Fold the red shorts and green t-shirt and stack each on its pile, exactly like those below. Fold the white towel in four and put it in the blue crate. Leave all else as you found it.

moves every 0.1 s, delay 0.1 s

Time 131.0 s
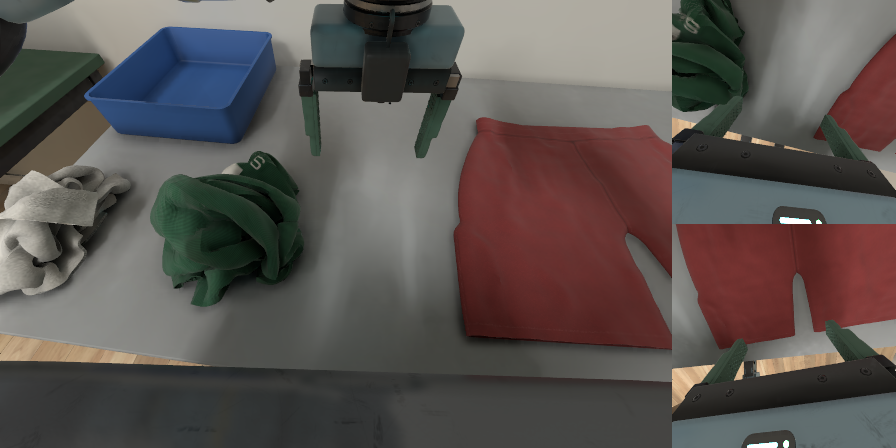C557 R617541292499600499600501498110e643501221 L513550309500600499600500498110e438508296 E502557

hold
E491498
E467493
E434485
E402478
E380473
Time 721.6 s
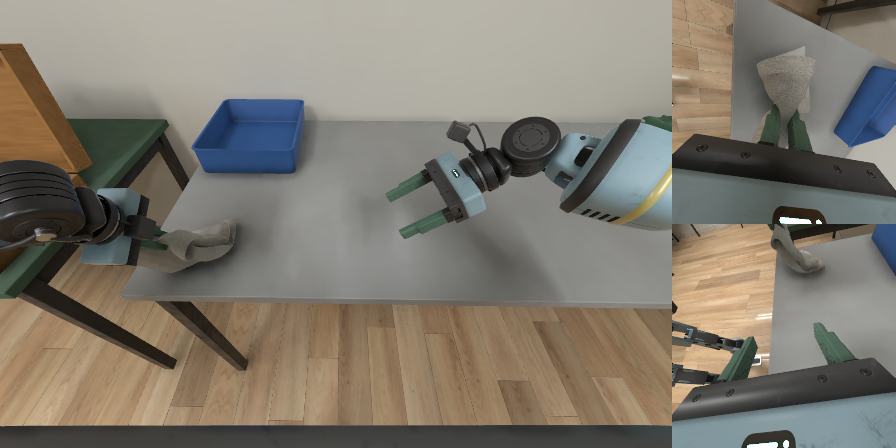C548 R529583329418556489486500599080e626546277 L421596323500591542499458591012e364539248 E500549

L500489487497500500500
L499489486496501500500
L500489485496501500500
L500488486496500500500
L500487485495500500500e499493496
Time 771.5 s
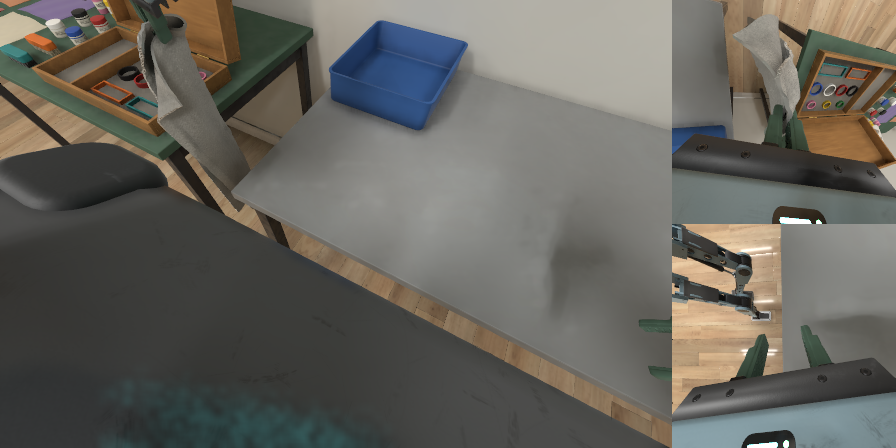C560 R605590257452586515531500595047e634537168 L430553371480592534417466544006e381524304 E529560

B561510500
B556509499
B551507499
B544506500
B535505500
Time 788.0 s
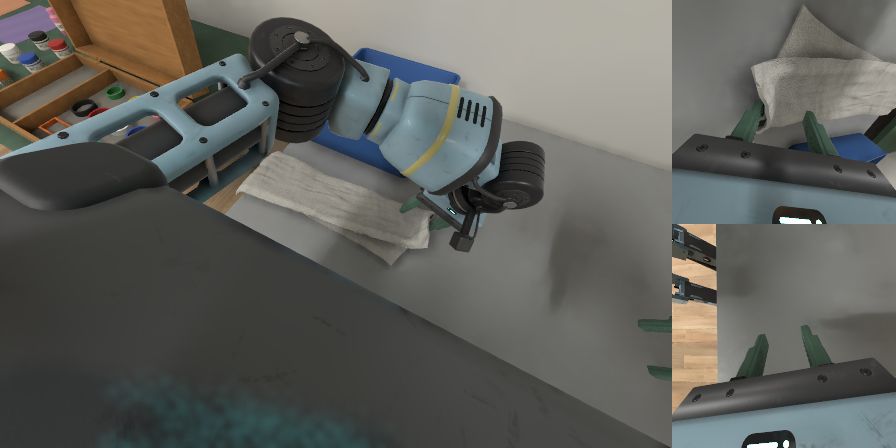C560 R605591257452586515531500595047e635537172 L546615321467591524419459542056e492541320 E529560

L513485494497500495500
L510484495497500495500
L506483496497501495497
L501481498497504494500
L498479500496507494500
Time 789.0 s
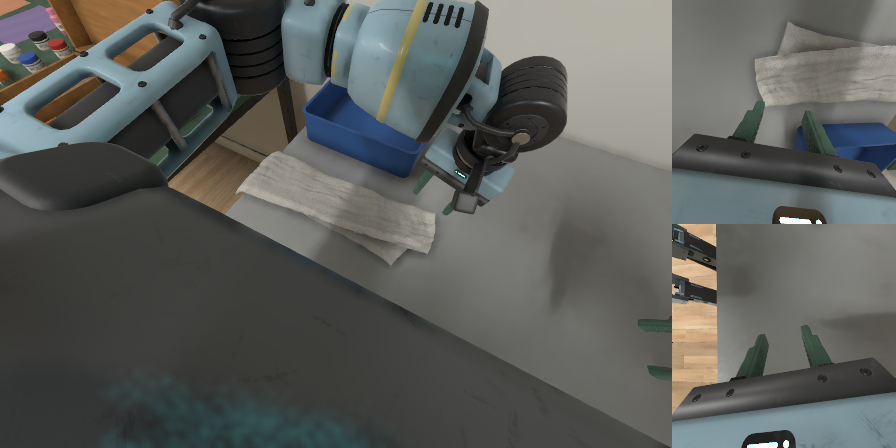C560 R605591258452586516531500595047e635537172 L546594319491599513422484561053e479531328 E529560

L483489502496510495500
L480492503497510497500
L478494504498511498500
L475495505499512499500
L472495506499512499497
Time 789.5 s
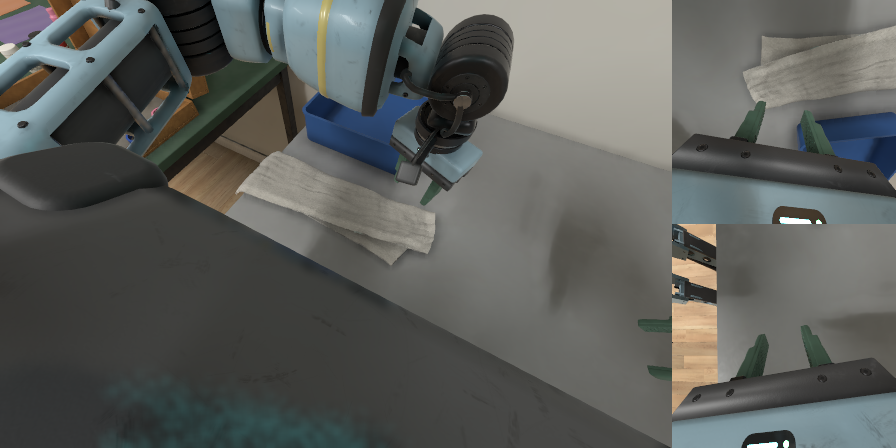C560 R605591258452586516531500595047e635537172 L535589320500600509435494576050e462529333 E529560

L470495507499511499500
L468496508499511499500
L466497509499512499500e461497501
L465498509499512499500
L465498508499512499500
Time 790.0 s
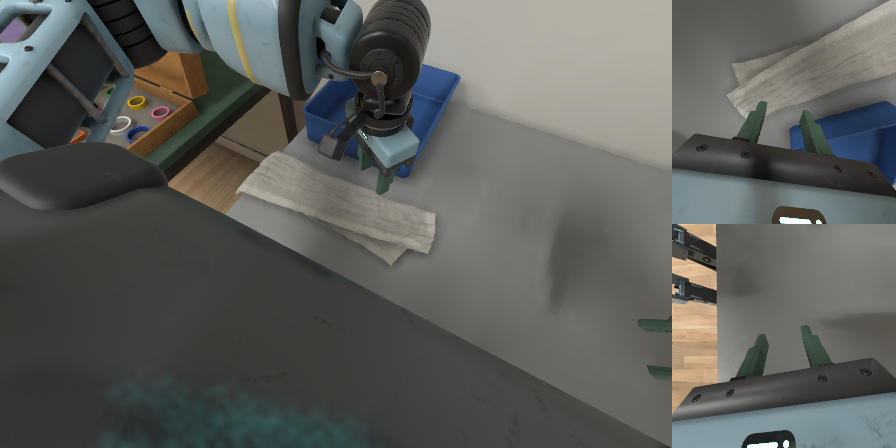C560 R605591258452586516531500595047e635537172 L518587324505600507454496589047e442528335 E529560

L465498508498512499500
L466498508498512499500
L467499508499512500500
L469500507500512500500
L470501507500512501500
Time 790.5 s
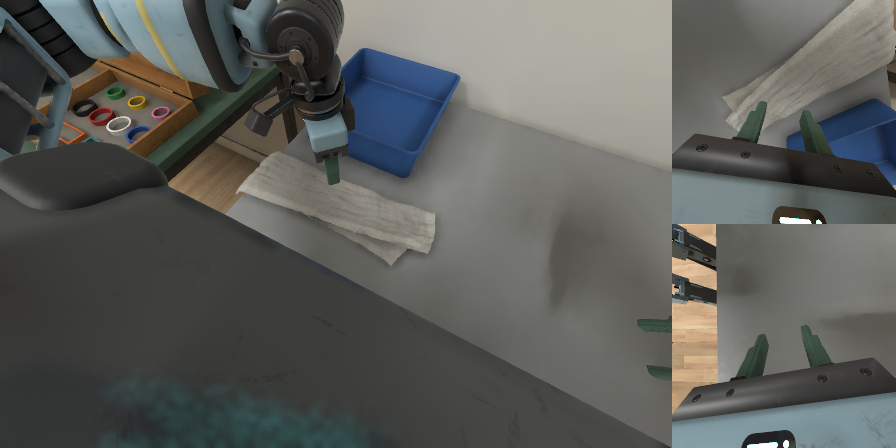C560 R605591258452586516531500595047e635537172 L499586328508600503476499597047e419530332 E529560

L471502507500513502500
L472503506500513502500
L473504506500513502500
L473506506500512502497
L474507506500512502500
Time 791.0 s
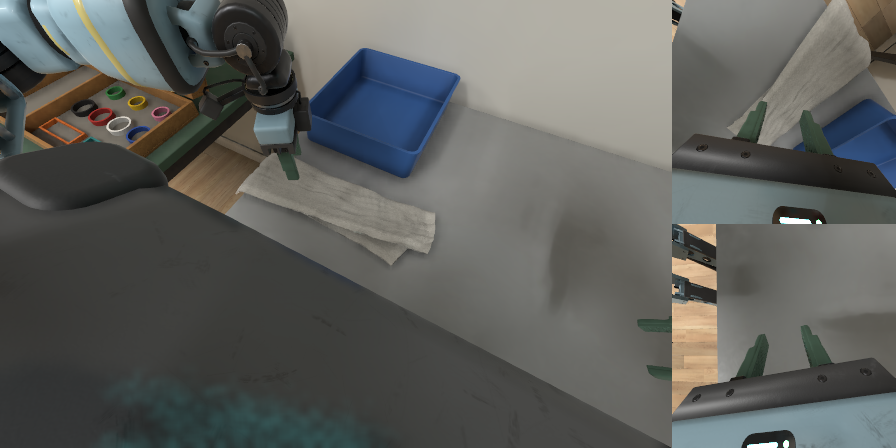C560 R605591258452586516531500595047e635537172 L483587332506600501501499600047e404532326 E529560

L475507506500512502500
L476507506501511502500e481499488
L477508506501511502500
L478508505500511502500
L479509505500510501500
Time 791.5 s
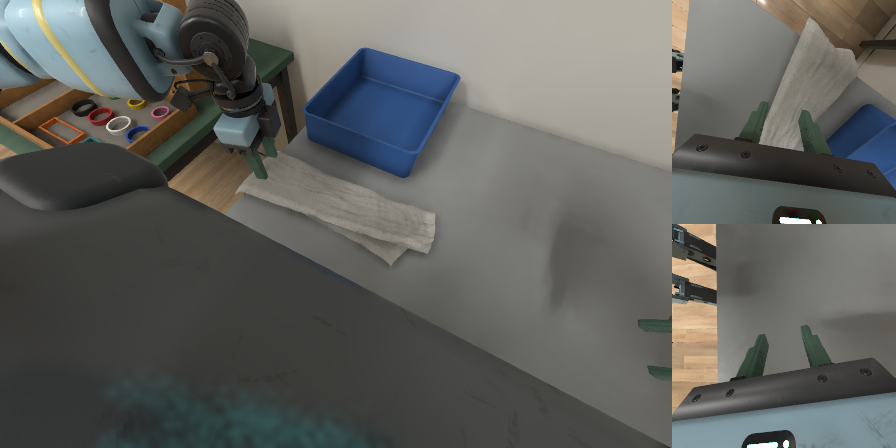C560 R605591257452586515531500595047e635537172 L469591335503600500523499597044e393533319 E529560

L481509505500509501500
L482508504500509502500
L483508504500509502500
L484508504500508501500
L486507503501507501500
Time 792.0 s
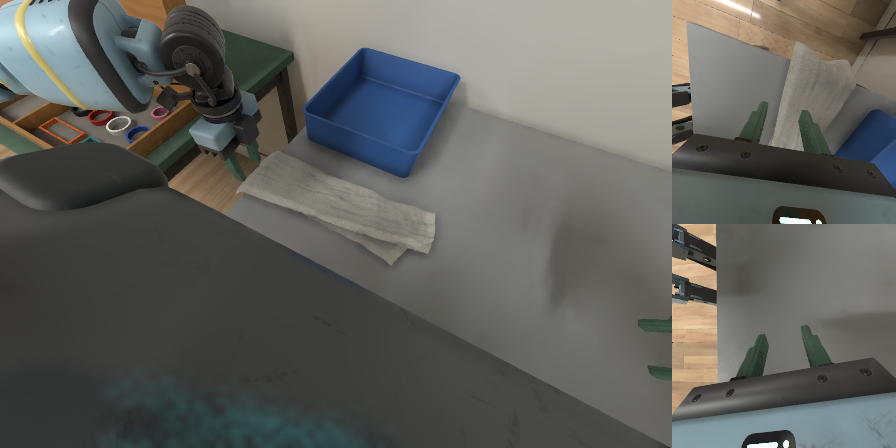C560 R605591257452586515531500595047e635537172 L458596337501600499541500591044e385536312 E529560

L488506503501506501500
L493504502
hold
hold
hold
R494500506500500499500
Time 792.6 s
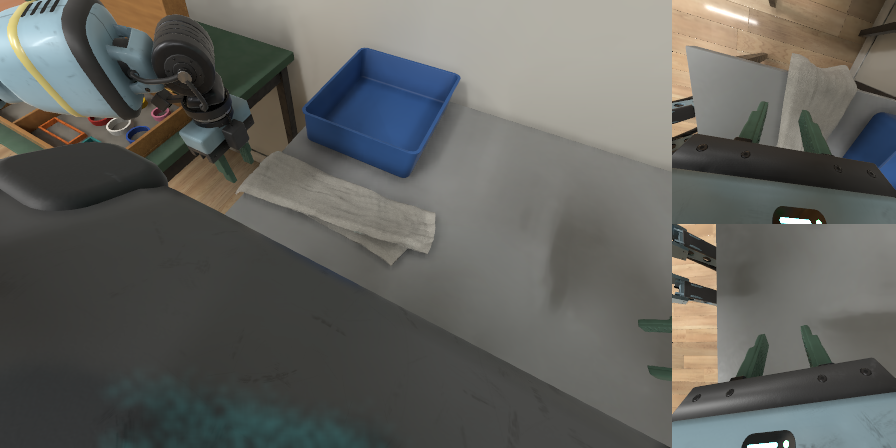C560 R605591257452586515531500595047e635537172 L455598338500600500546500589044e383536310 E529560

R487500512499501497500
R483501516498502497500
R482500518499502496500
R480501519499501496500
R479501520498501496500
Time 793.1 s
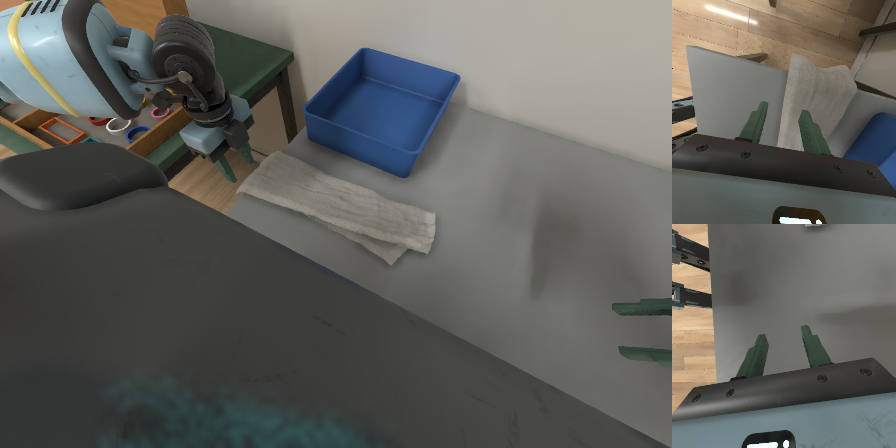C560 R598591264457589515533500594047e637537180 L455598338500600500546500589044e383536310 E529560

R477501522498502495500
R476500523499502495500
R475501523498502495500e499494540
R474501524498502494500
R474501525498502494500
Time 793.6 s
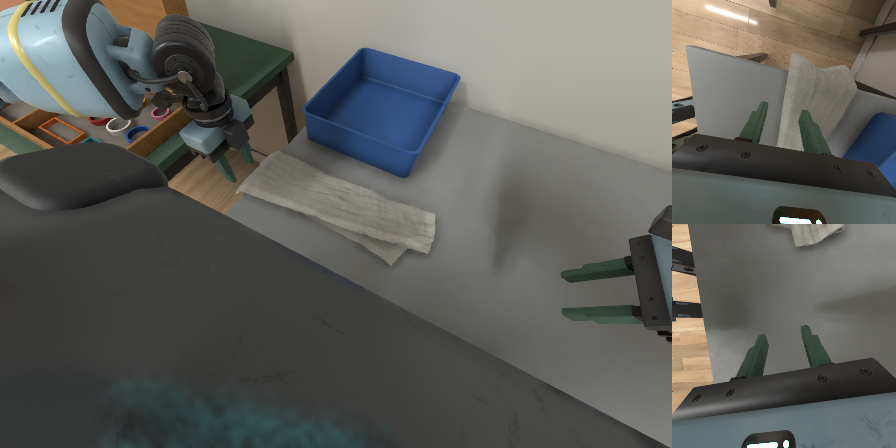C560 R583591277467593512536501593047e637535204 L455598338500600500546500589044e383536310 E529560

R474501524498503494500
R475503524497503494500
R475506523497502493500e485494545
R475508523497502493500e482494544
R476510522497502493497e479497543
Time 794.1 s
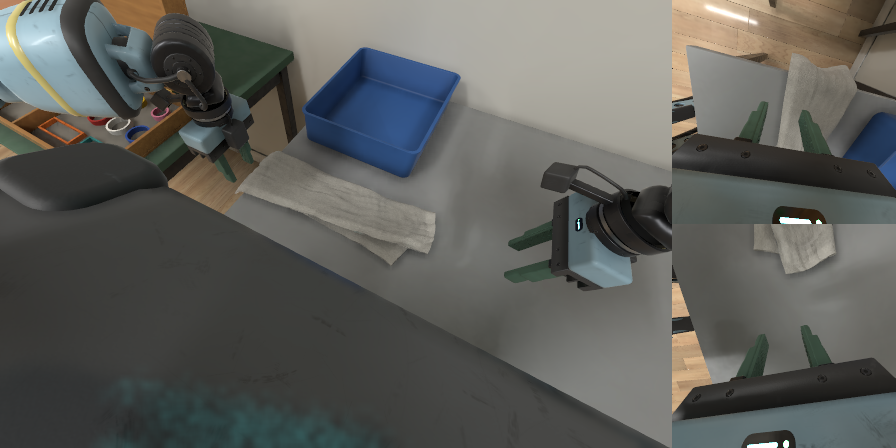C560 R570593289478597509540501592047e632533224 L455598338500600500546500589044e383536310 E529560

R477512521497502493500e478499540
R478512520497502494500
R479512519498502494500
R481512517498502494500
R483512516498501495500
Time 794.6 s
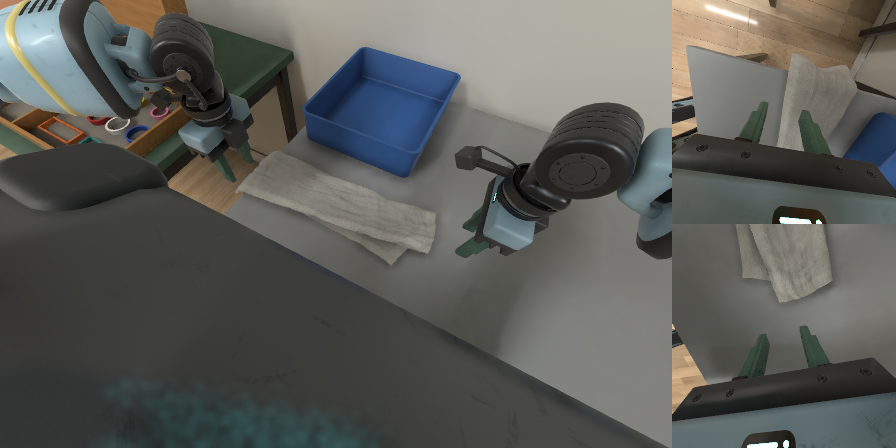C560 R557599300491599504544500590044e619533246 L455598338500600500546500589044e383536310 E529560

R484512514498501496500
R486511512498501496500
R489509510498501496500
R493505506
hold
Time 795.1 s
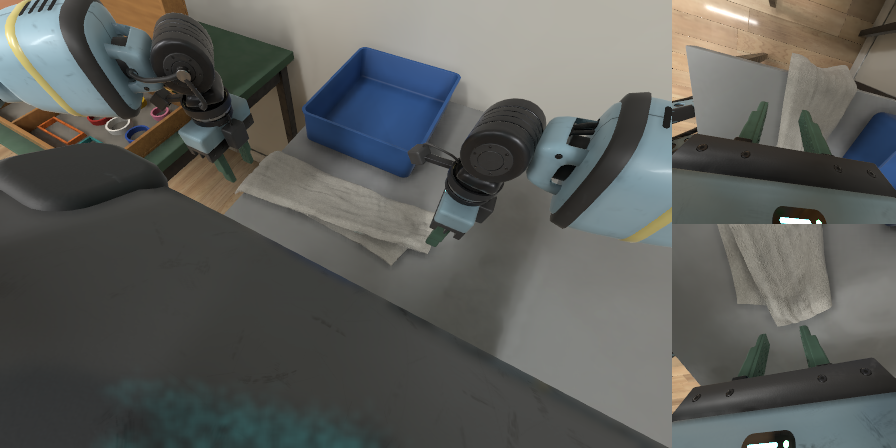C560 R549605307500600500546500589044e607535258 L455598338500600500546500589044e383536310 E529560

hold
hold
R500502500 L500503502
R499504500501499500500 L499506503501500499500
R499506499501498499500 L499509504502499499500
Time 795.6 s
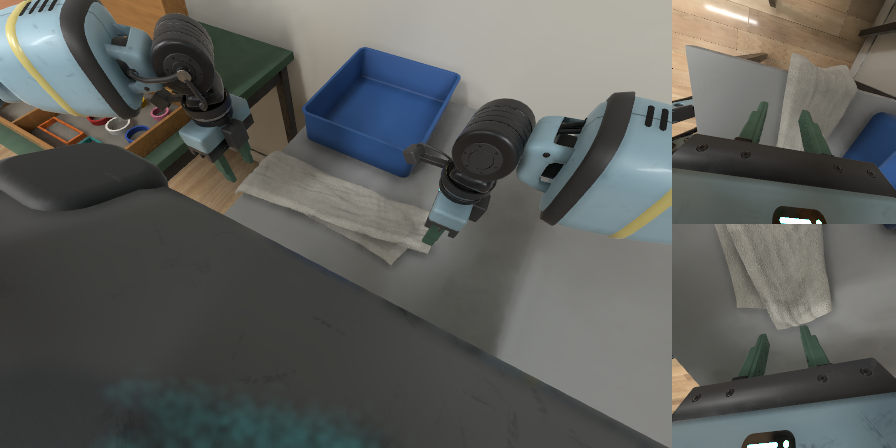C560 R548606308500600500546500589044e606536258 L455598338500600500546500589044e383536310 E529560

R499507499501497499500e498499501 L499511504503499499500
R499508499501497500500 L499513505503499498500
R499509499502497500500 L499514505503499498497
R499511499502497499500 L499515505503499499500
R499510500502497499500 L500515505503499499500
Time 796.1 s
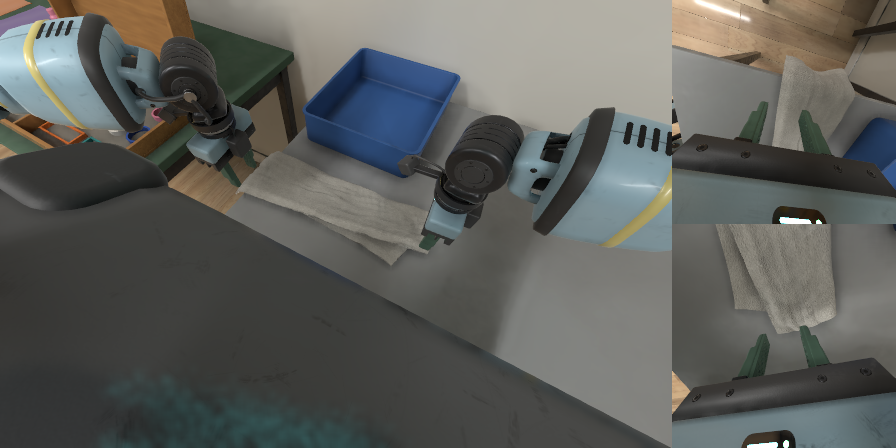C560 R548611307501600502542498591044e606537259 L454605340503600505544494589042e382538309 E529560

R499511500501496499500 L500517503503498498500
R499512499501496499500 L500517503503498498500
R500512500 L500516502503499498500
R500512500501498500500 L500516502503499499500
R500511500 L500516501
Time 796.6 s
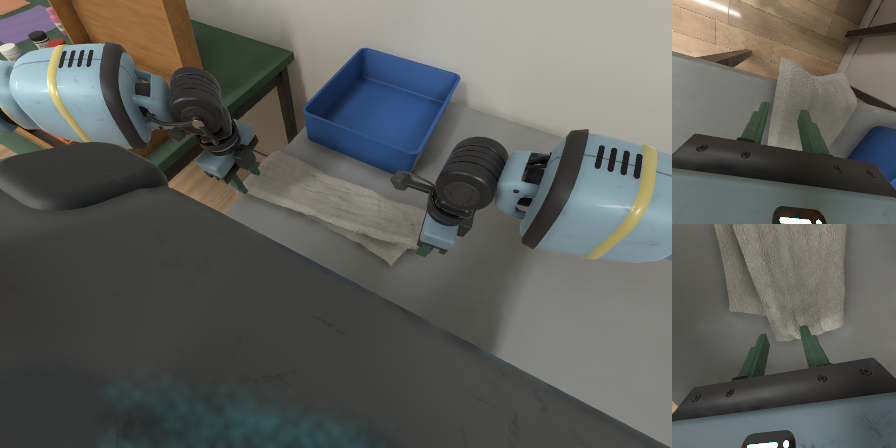C560 R547617307502600505536495593044e605540259 L454614342505599511542488590041e382540309 E529560

R500511500 L500515500
R500510500 L500513500
R500508500 L500510500
L500506500
R500502500
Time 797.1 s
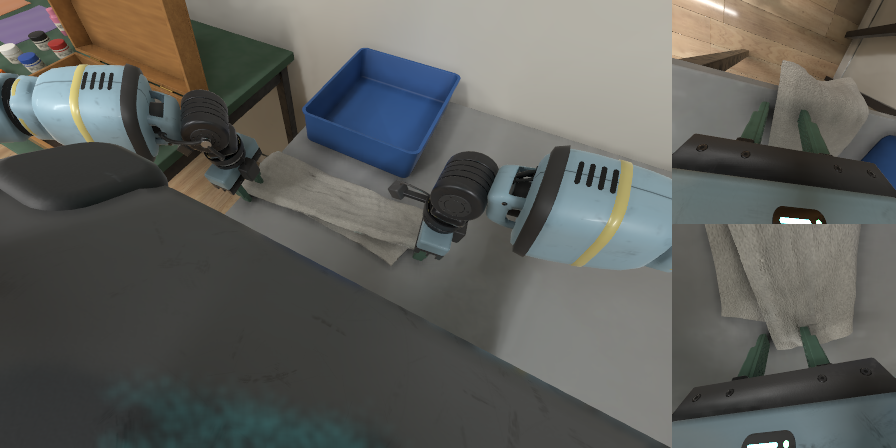C560 R547622307502600506535494594044e605544259 L454622343505599512541487590041e383542310 E529560

hold
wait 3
L500501500
R500501500500500500495 L500502500500500499494
R501501501 L501501501
R501501503499500500489 L501500502500500500493
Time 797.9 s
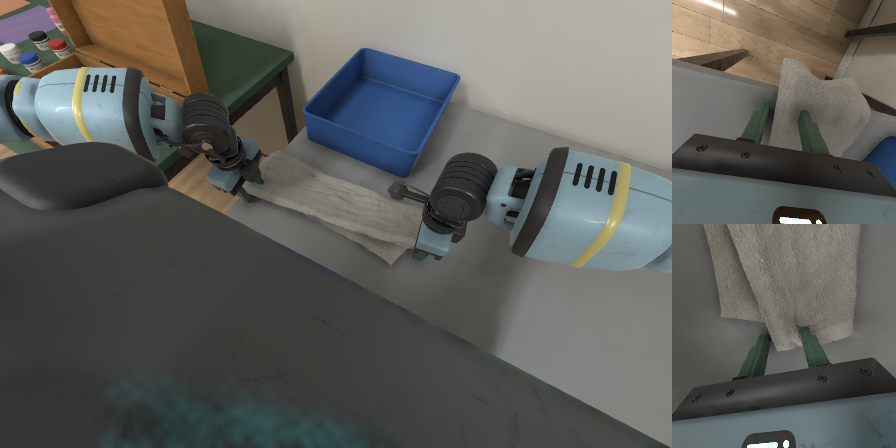C560 R547622307502600506535493594044e605544259 L454623343506599513541486590035e383542310 E529560

R501501503 L501500503
R501501503500500500484 L501501503500500500494
R502501503 L501500503
R502501503500500500490 L501500503500500500495
L502500503
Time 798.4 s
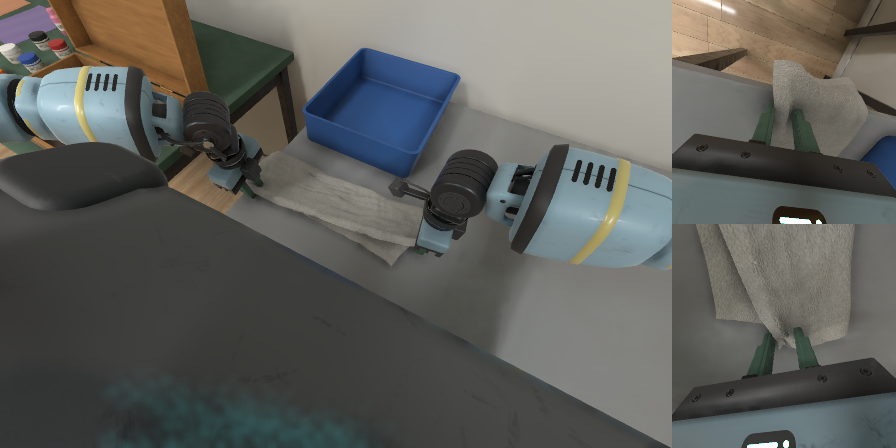C560 R548622309502600506535493594028e605544259 L455622344506599513541486590025e384542311 E529560

R501501502499501500492 L502501503500500501495
R502501504 L501500503
R502502504500500500492 L501500503500500500493
R502501504500500500493 L502500504500500499493
R502502504 L503500504
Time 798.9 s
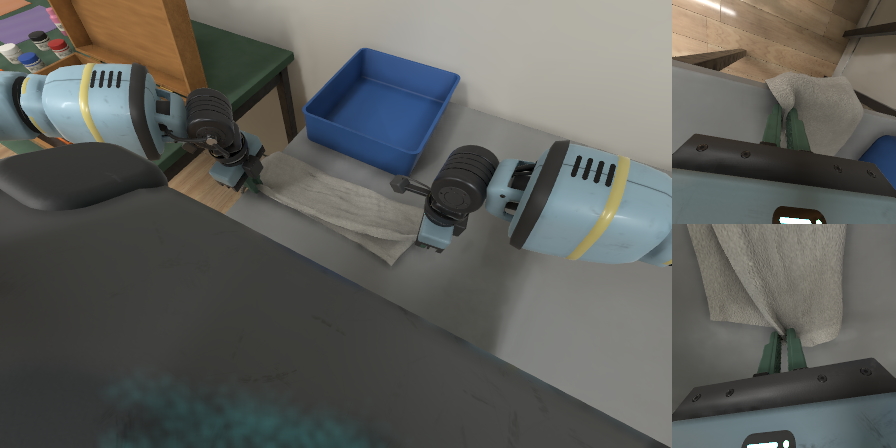C560 R548622311502600506535493593008e604544260 L455622345506599513541486590008e385542312 E529560

R502502503 L502500503
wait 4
L500501501
hold
hold
R500498500e500495501 L500497501499500501500e502496502
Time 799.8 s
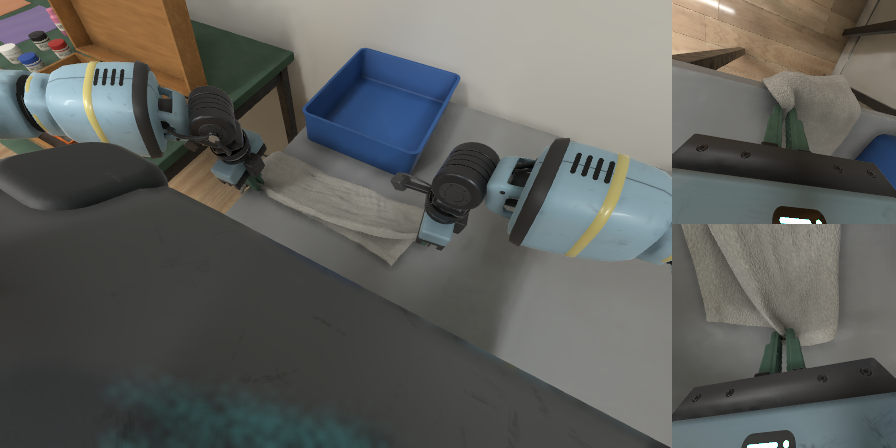C560 R549622312502600506535494593008e604544260 L456622347506599513541486590007e385542312 E529560

R500494499499501501500 L501494502498500501500
R499491498499501502500 L502491502498501501500
R499488499500501502500 L502489502498501501500
R499487498500502502500 L501488502498501501500
R498486497499502502500 L501487502498501501500
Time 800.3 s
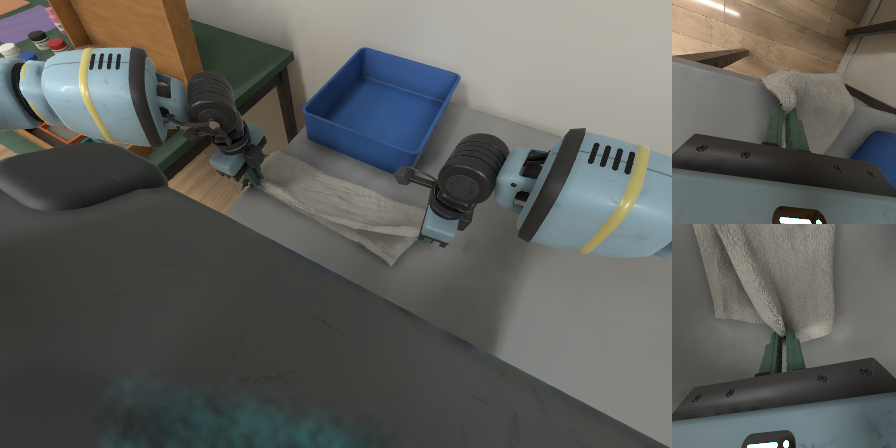C560 R548617311500600505537495593008e605542259 L457617348505599510542489590007e386541313 E529560

R498486497499502502500 L502486503498501501500
R498485497 L502485503498501501500
R498484497500502502500 L501485503498501501500
R497484496500502502500 L500485503498501501500
R497485496499502502500 L501485503498501501500
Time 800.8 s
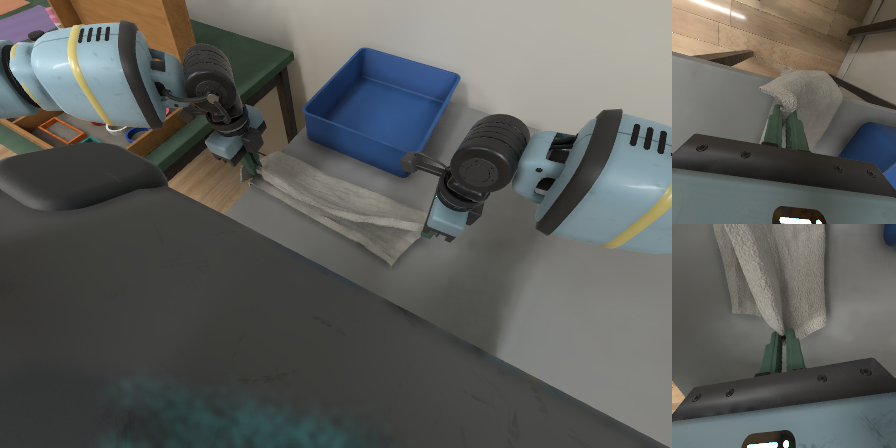C560 R547609309496600505541497591008e607538258 L457609349503600506544493589007e387539314 E529560

R497485496499502501500 L501485503498500502500
R497485496500502501500e502489498 L500485503498500502500
R498485496500502502500 L500485502498501501500
R498487496500502502500 L500487501498501501500
R497488496500502501500 L501488501498501501500
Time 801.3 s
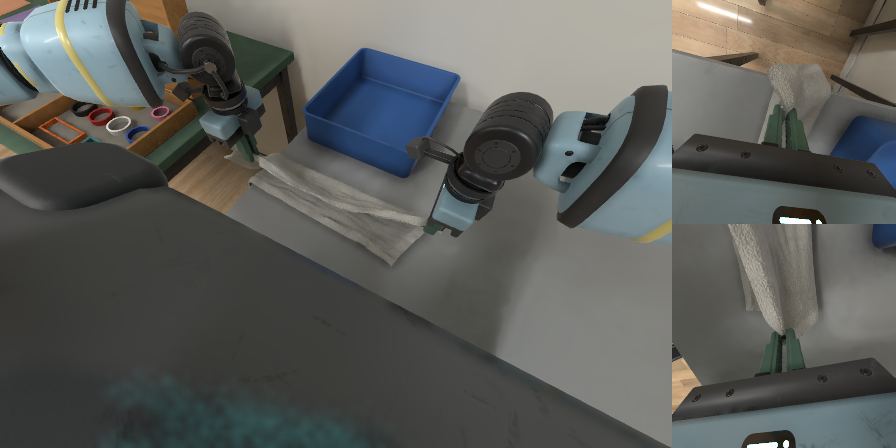C560 R546601307493600504544499590008e609534256 L458601350501600502545498589007e389537315 E529560

R498490497499502501500 L500489502
R498492497 L500491502499500500500
L500495501499500500495
R500498500 L500499500
R500500500
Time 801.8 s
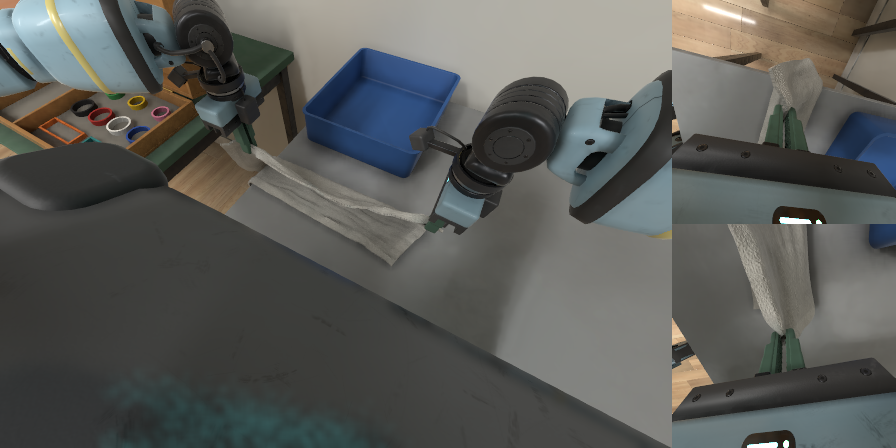C560 R545597306492600504546500589008e609532256 L458597351500600500546500589004e389536316 E529560

R500500500
hold
hold
hold
hold
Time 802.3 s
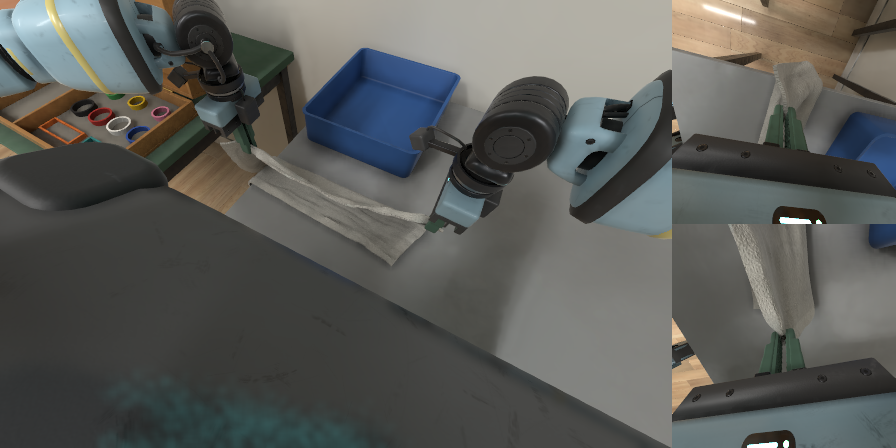C560 R545597306492600504546500589008e609532256 L458597351500600500546500589004e389536316 E529560

hold
hold
hold
hold
hold
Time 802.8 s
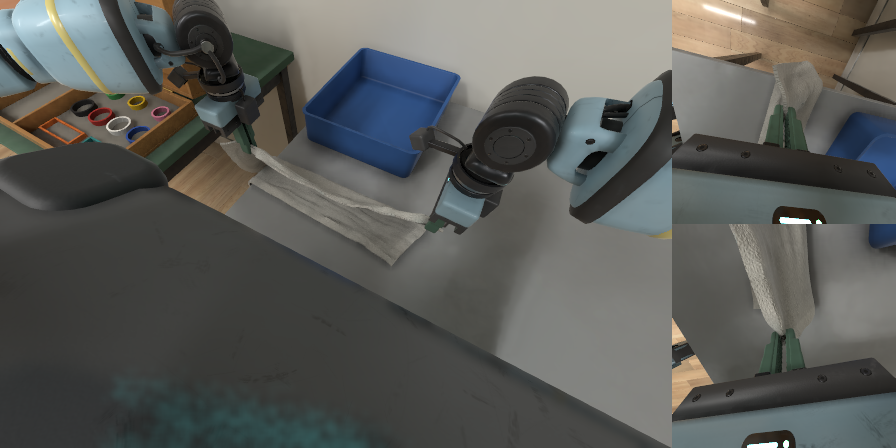C560 R545597306492600504546500589008e609532256 L458597351500600500546500589004e389536316 E529560

hold
hold
R499495499 L499495499
R498491498 L498490498
R498488497 L498487497
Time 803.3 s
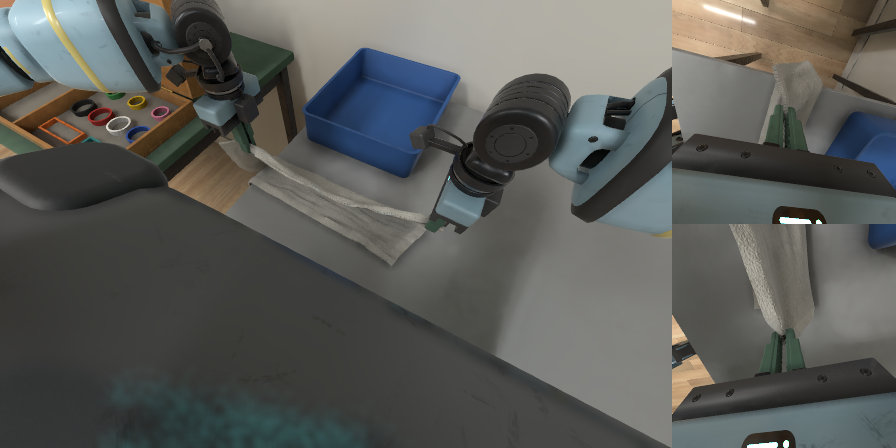C560 R545595305492600504546500589008e609531255 L457595351501600500546500589004e389535315 E529560

R498486496 L498486496
R498485496 L497485496
R498484496 L497484496499500499500
R497483495e500487498 L497482495
R496482494 L496481494
